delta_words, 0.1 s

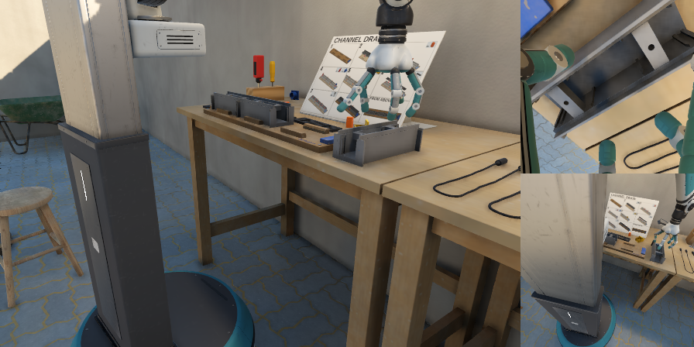R 296 137 824, 0 100 0, 55 0 -84, 96, tips 0 -56 147, 109 -35 133, 33 45 147, -33 45 147, -109 -35 133. Base. Camera 1100, 0 34 94, 100 1 0

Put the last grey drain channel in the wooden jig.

R left 1 down 25 away 1 open 1t500500500i503499496m500500500r500500500l496499496
